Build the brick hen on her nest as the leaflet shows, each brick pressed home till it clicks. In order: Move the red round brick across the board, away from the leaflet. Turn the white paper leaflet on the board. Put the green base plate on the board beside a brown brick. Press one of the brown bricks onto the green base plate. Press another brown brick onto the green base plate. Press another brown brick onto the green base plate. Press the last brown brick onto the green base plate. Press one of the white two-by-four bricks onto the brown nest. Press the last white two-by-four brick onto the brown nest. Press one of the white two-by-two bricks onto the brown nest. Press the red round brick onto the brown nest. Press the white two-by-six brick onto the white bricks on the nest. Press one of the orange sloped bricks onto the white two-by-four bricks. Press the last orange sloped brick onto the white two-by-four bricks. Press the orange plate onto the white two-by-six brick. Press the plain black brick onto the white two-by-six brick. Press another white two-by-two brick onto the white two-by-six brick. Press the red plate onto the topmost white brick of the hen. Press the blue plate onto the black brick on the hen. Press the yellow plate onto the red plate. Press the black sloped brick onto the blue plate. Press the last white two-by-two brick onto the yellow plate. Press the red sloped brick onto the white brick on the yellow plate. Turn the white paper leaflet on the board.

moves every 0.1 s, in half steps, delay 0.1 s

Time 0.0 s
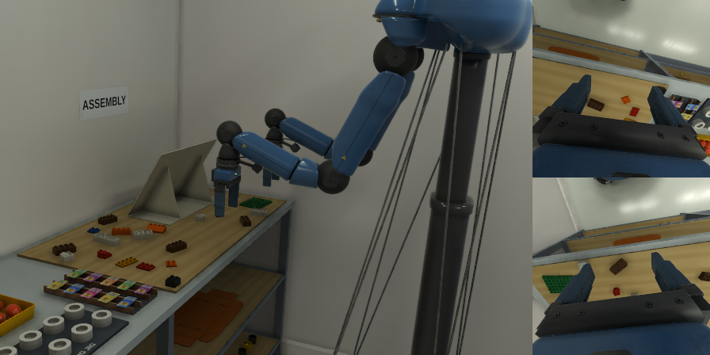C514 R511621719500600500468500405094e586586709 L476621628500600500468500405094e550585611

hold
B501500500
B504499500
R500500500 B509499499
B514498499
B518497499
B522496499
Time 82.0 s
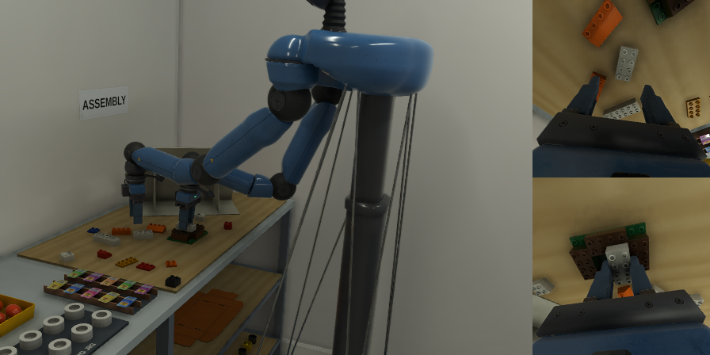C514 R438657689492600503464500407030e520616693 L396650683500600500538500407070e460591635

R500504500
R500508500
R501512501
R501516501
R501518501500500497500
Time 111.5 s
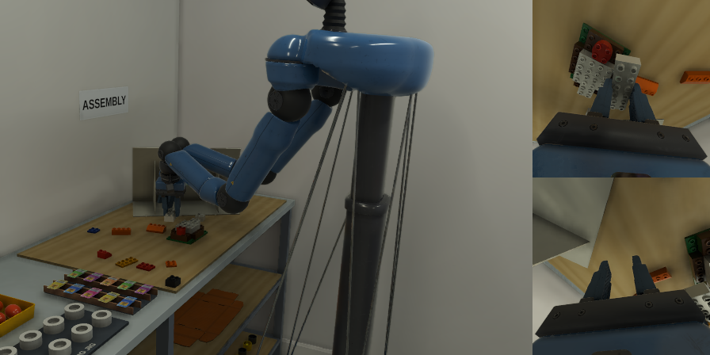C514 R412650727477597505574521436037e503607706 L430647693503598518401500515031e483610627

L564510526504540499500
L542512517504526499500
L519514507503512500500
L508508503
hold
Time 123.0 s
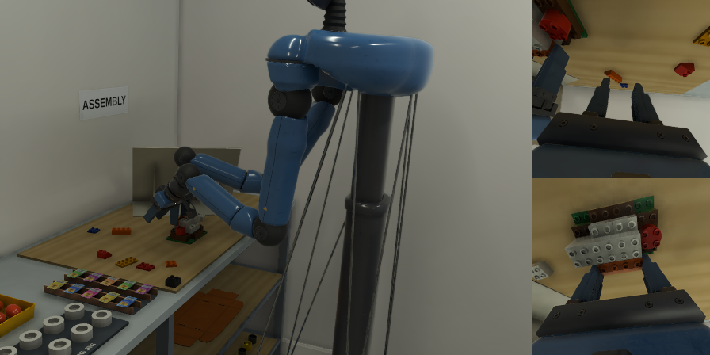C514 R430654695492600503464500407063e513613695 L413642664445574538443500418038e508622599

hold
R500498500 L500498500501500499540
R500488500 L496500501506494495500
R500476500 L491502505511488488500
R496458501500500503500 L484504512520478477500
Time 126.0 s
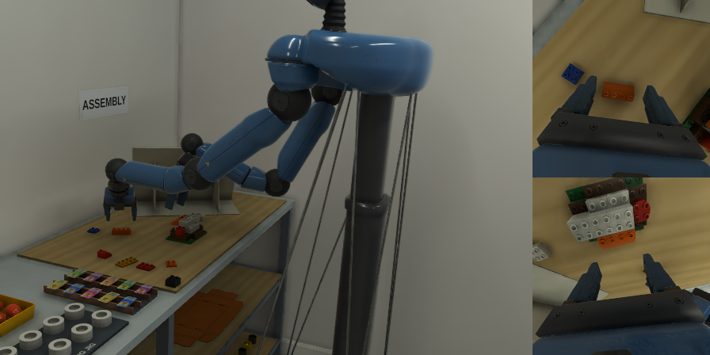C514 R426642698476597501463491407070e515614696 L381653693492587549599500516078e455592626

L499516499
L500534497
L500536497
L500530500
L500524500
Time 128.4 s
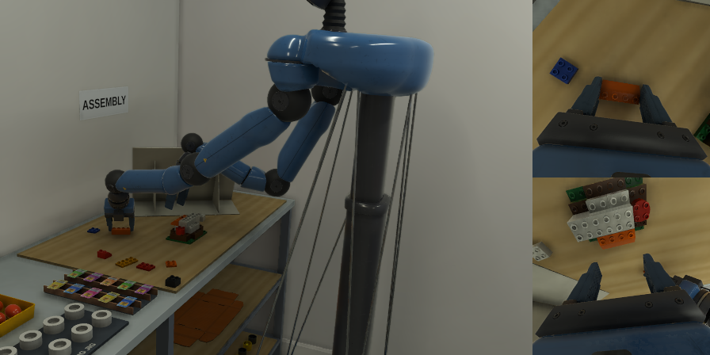C514 R426640698476597501463491407070e514613696 L381661692493587549599500516063e453588627

R500454500e497458500 L500452500e503462500
R503450500e496458501 L503448500e506468497
R503454500e497460500 L503454500e504466499
R501460499e500460500 L500460500e500462500
R500464500e500460500 L500464500e500460500
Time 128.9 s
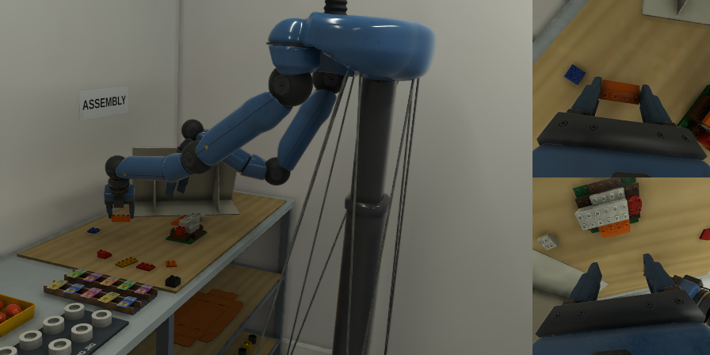C514 R426626698476597501463491407070e514602696 L381648692492587549599500516063e454578627

R500464500e500460500 L500462500e500460500
R500462500e500460500 L500462500e500460500
R501468499e503462500 L500468500e499458501
R501482499e504470499 L500480500e497462503
hold
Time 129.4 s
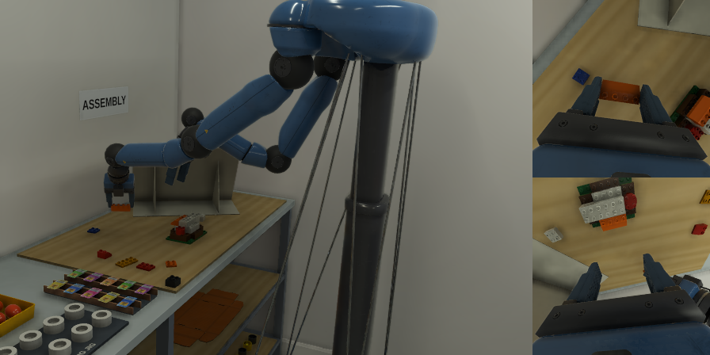C514 R426619698476597501463491407070e514592696 L381640692492587549599500515063e453567627

hold
hold
hold
R501498499 L501500499
R510500491500494503500 L510498499497508503500
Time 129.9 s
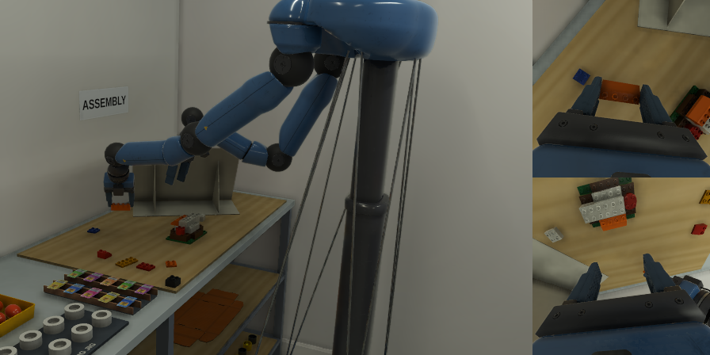C514 R426619698476597501463491407070e515592696 L381640692492587549599500515063e453566627

R523504477500486503500 L523498498493518504500
R541508456501476507500 L541496498487532506500
R557512438502466511500 L554496497481546509500
R568516429504460513500 L564496497481554509500
R569520427505458514500 L568494495483558508500
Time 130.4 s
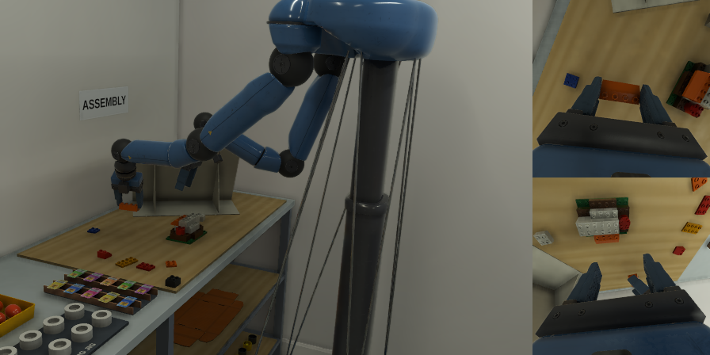C514 R438622685469595495489491401070e530597693 L392640692502592539598506481063e459572628

R568524426503458516500 L570496497483560505500
R566528427503460516500 L567498497484560501500
R563538430506462516500 L567498497486560499500
R557546438505466514500 L567498497487560498500
R542552454504476510500 L567498497490562495500
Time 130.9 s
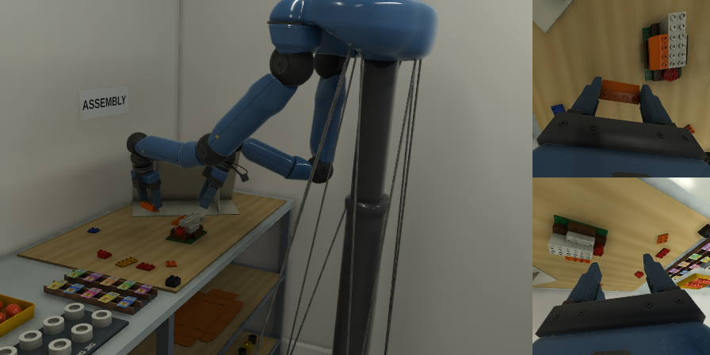C514 R457633664458589485529498404070e555600696 L413639691518597518566501425063e465575632

R526554472502484509500 L567498497493562493500
R512542487 L565500495495560488500
R504526496 L565500495496560487500
R501514499 L565500498498560486500
L565502495499560484500
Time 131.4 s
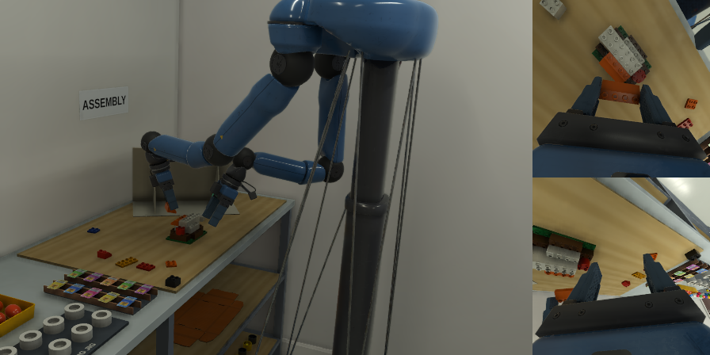C514 R460641661456588484534500406070e560599698 L430639690533594501519494402063e469575636

L565504495502558482500
L564508497503556479500
R500498500 L557510498504548480500
L546514497504538483500
L528518499503524489500
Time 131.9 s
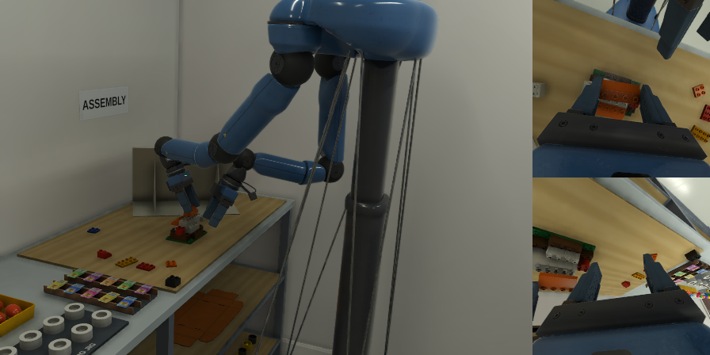C514 R460641661456588484534500406070e560599698 L446642689545588484470498405063e472574641

L516516499502514493500
L504510499
hold
hold
hold
L501502499
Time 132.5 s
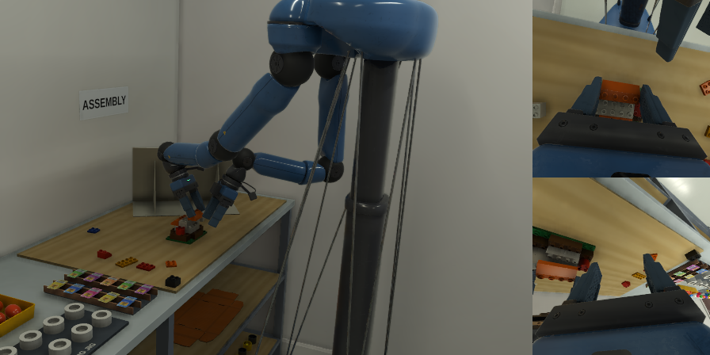C514 R460641661456588484534500406070e560599698 L448644689547587482464500407063e472573642

L502506496
L502510496
L499512499
L499514501
L499518501
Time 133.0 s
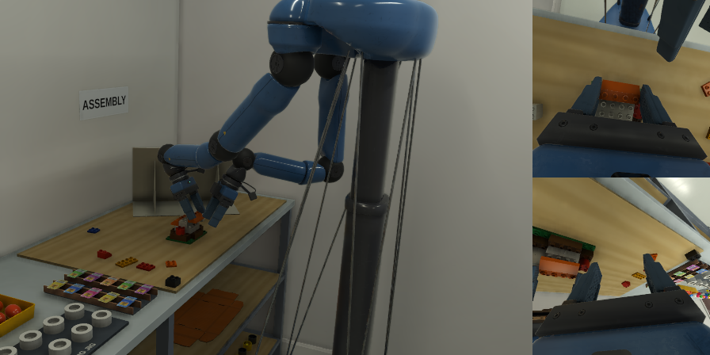C514 R460641661456588484534500406070e560599698 L448647689547586482464500407063e471572643

L499516501
L497510500501500501500
L499508499
L500506500
hold
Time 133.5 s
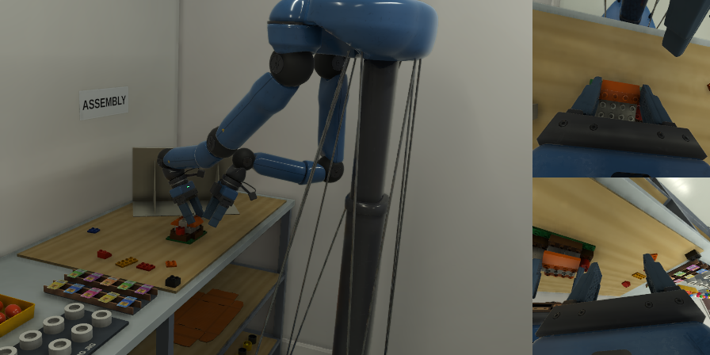C514 R460641661456588484534500406070e560599698 L447651689546587482464500407063e470570644

L500504500
L500508500
L500512500
L501516499
L500516497
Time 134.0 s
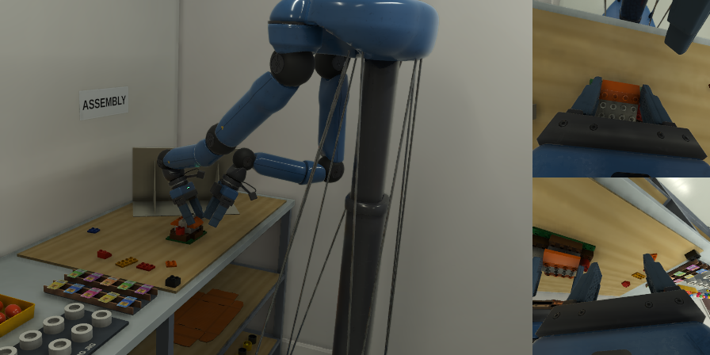C514 R460641661456588484534500406070e560599698 L447652689546587482464500407063e469568645

hold
hold
hold
L500508500
L500502500500500500510
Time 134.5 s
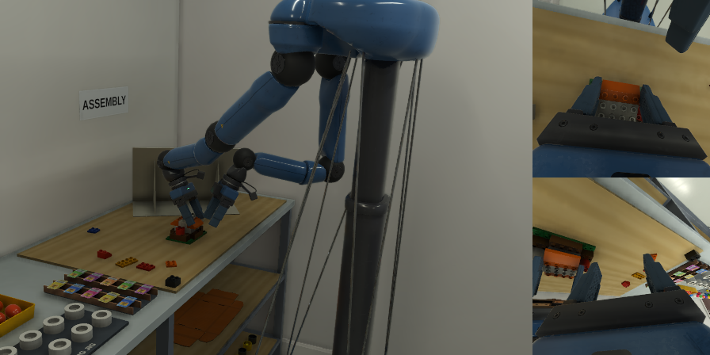C514 R460641661456588484534500406070e560599698 L447652689546587482464500407063e468568646

L500500500500500500507
hold
hold
L503498500
L503490500
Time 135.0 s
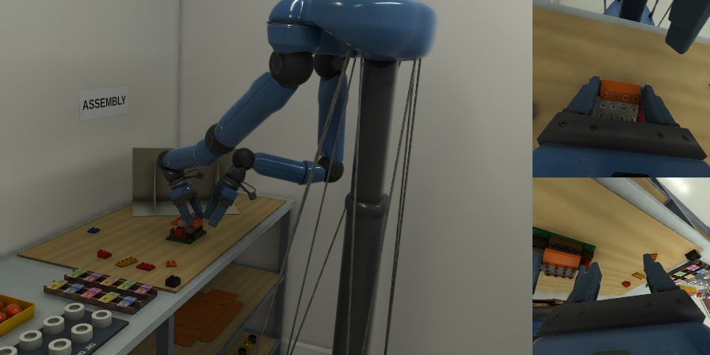C514 R460641661456588484534500406070e560600698 L447652689546587482464500407070e469569645

L500482500
L497476497501498501500
L496476490
L493480471505498503500
L487484453512496505500
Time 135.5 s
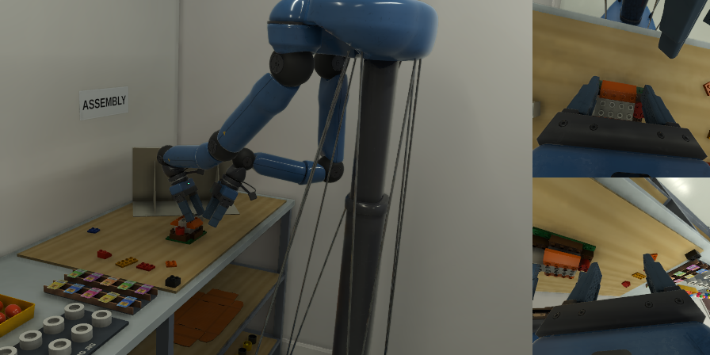C514 R460641661456588484534500406070e560599698 L446646686545588484465501406070e473577638

L484492428515492508500
L484500410518490511500
L490508402516490512500
L496512402513490515500
L504512402508490515500
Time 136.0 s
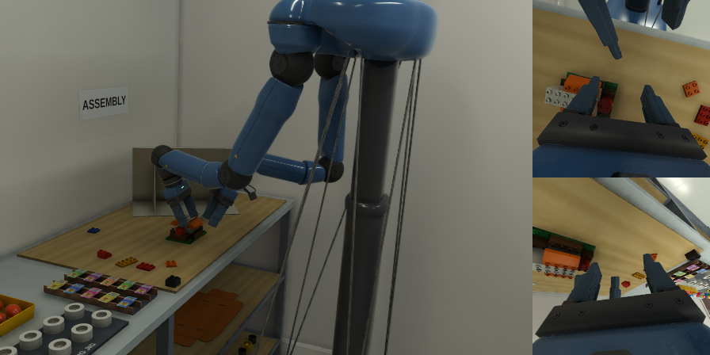C514 R460641661456588484534500406070e560599698 L443646665537593501472512405070e487593614

L513510403504492513500
L520510402501492516500
L524508404498492515500
L528506402495490515500
R499500499501500499470 L530506404495490515500
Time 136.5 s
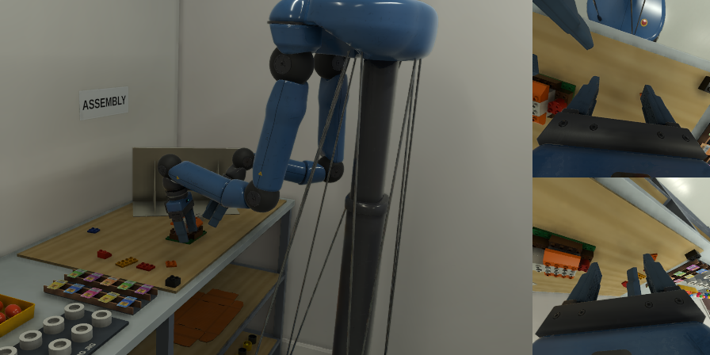C514 R460641661456588484534500406070e560599698 L448648638523597505479510403070e508599598

R492500491502500496500 L532508404495490515500
R484502479503500492500 L531506405495490515500
R471504462505502485500 L531506405495490515500
R456506445506504476500 L531506408494492514500
R447508435507504472500 L526506421494492514500
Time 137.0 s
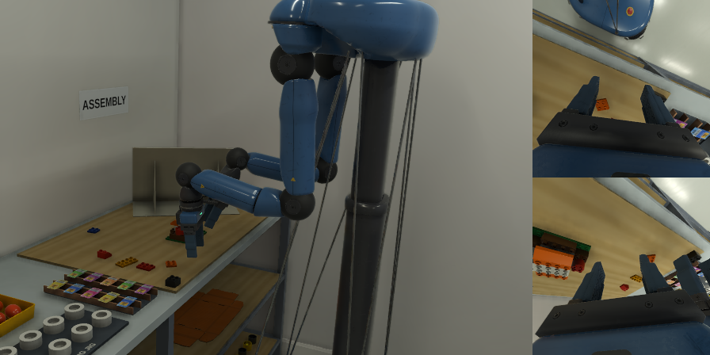C514 R455642655464592487533500405044e545600692 L457650612508600503488504401070e531598590

R446510430509504471500 L521506436495494512500
R446514430509506471500 L515504457497496508500
R447518432507506472500 L510502475
R454524439507504475500 L503500489499498501500
R460530450508502479500 L500500497
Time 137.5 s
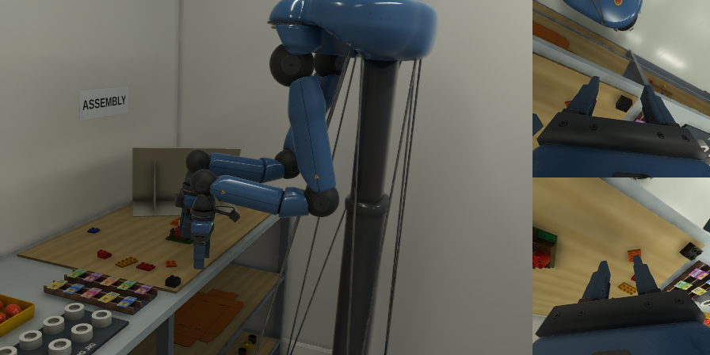C514 R440646636490599496528499404040e514589674 L462650599500600500492500400070e541596592

R472534466505502485500
R484536479503502492500
R495532491
R500520497499500499500
R503510500
